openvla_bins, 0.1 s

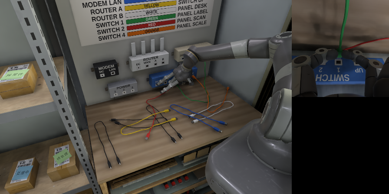R 203 -80 1183, -17 50 85, -92 24 -32, 7, tips 0 -18 158, 30 127 155, 0 12 160, -30 126 155. Base. Camera 711, -4 -81 -59

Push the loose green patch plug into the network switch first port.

127 126 130 128 128 128 0 128 128 128 128 128 128 128 128 128 128 128 128 128 128 128
